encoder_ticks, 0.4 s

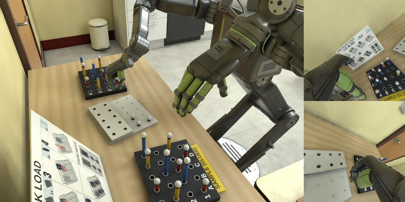R joints 101 27 -113 97 -119 79 -74, 555 -133 90, -1 0 -100, 87 -49 -1, 5, tips 15 37 124, 23 55 125, 6 58 125, -10 41 57, -21 41 52. L joints 104 67 -64 97 -98 96 -152, 477 370 359, 0 0 -100, -100 0 0, 96, tips 15 12 123, 21 -106 124, 4 -106 125, -13 -107 122, -28 -104 102. Torso joints 370. Base. Camera 737 717 678, -30 -73 -61, -93 38 0
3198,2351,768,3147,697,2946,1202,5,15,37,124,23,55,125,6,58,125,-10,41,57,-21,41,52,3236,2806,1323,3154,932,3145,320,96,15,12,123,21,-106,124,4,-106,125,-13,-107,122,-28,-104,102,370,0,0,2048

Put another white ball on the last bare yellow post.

3218,2445,768,3053,720,2870,1026,0,15,44,122,23,53,124,6,53,123,-10,42,56,-21,42,51,3236,2807,1323,3154,932,3144,319,96,15,12,123,21,-106,124,4,-106,125,-13,-107,122,-28,-104,102,370,0,0,2048
